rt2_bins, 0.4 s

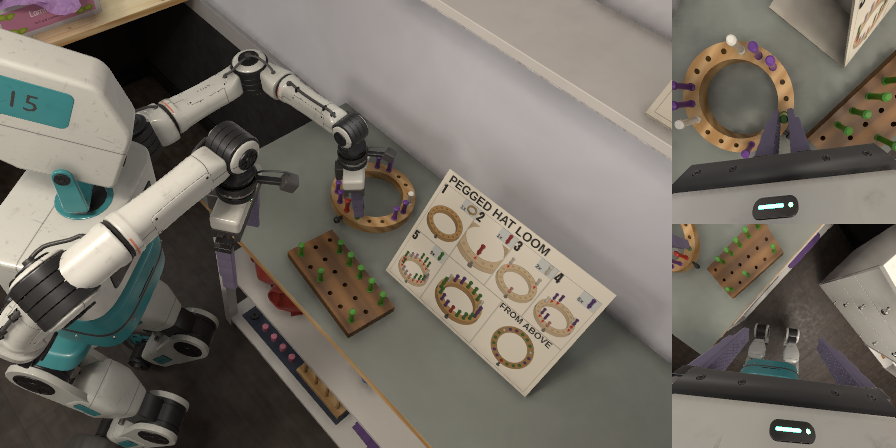R 372 -25 316, 0 0 -100, 0 -100 0, 128. L 553 334 60, 18 0 -98, 14 -99 2, 14. Base. Camera 590 -592 1178, -6 61 -79, 98 19 8

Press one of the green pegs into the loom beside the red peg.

0 128 128 128 128 128 128 0 128 127 129 128 128 128 254 128 128 128
